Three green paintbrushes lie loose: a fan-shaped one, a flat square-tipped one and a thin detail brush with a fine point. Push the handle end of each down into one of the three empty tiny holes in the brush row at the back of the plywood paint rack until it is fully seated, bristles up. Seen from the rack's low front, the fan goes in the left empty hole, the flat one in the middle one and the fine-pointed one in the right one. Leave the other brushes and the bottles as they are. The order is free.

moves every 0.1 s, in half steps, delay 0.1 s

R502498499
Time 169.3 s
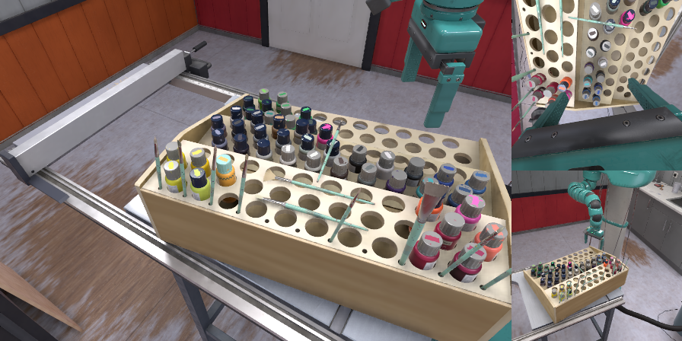C545 R557580364500600500503500600110e591514407

R500500500498504501500
R497500500497512502500
R491500502494524502500
R487500503490536503500
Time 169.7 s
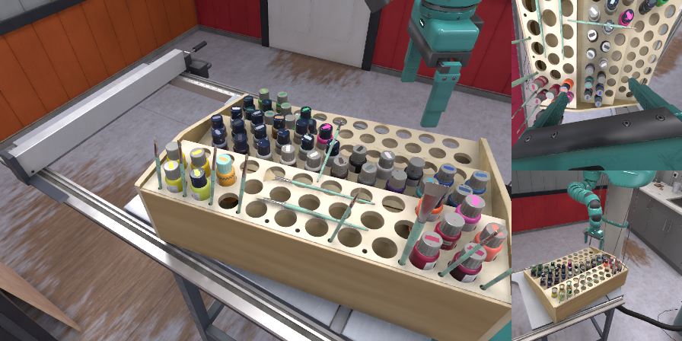C545 R556580364499600498509502600110e591515408

R479502506485550504500
R474502505480560503500
R472502504478562502500
R477500503479556499500
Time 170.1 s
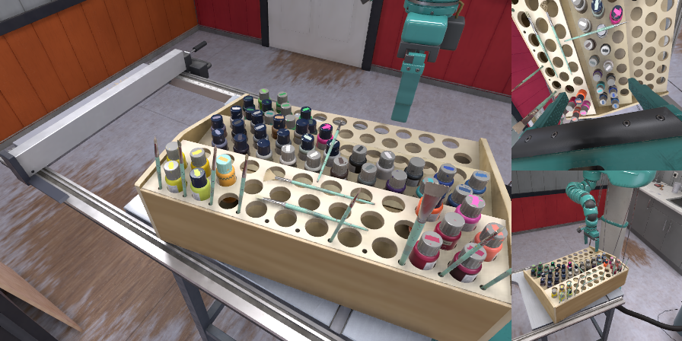C545 R551580365494599488545514588110e590517414

R478500502480550498500
R475502504479554496500e513608487
R471502505475562494500
R468506507470572488500
